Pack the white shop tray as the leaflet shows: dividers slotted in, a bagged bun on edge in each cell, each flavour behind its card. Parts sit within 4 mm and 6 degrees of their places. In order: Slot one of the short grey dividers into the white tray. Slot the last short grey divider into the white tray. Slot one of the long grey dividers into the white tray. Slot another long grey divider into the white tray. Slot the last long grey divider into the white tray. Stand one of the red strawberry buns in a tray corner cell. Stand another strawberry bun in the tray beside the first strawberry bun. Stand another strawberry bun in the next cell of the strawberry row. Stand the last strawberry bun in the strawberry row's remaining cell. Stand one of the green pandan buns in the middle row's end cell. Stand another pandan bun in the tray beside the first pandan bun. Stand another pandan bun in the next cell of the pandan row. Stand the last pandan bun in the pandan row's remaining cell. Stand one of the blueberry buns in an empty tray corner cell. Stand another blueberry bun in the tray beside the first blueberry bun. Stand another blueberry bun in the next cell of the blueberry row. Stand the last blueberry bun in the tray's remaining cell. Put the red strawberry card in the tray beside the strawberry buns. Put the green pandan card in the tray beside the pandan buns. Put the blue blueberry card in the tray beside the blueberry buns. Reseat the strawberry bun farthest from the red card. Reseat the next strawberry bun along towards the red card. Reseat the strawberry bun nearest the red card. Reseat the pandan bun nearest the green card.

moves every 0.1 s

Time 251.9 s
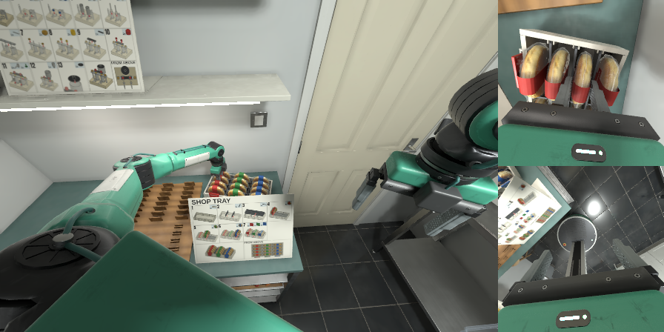C543 R566574291501600500589499454110e644534242 L461684418501600500522500598032e408598346 E526543

L499498499500500500493
L500498499
hold
hold
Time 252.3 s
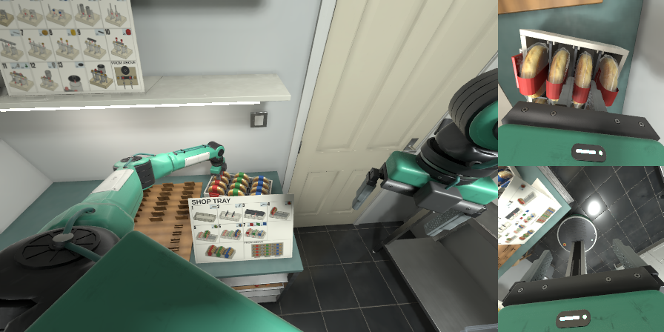C543 R566574291501600500589499454110e644534242 L461684418501600500522500598025e408598346 E526543

hold
hold
hold
hold
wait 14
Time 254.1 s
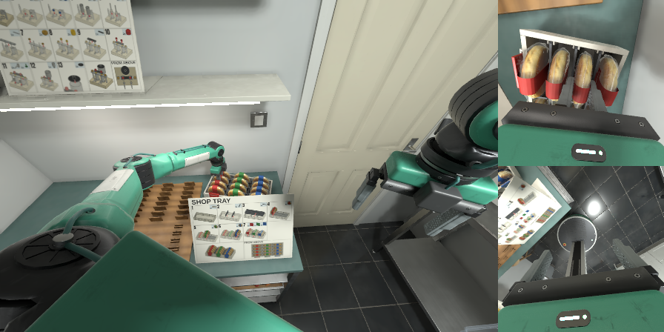C543 R566574291501600500589499454110e644534242 L461684418501600500522500598025e408598346 E526543

hold
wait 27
L500499498501500500490
hold
hold
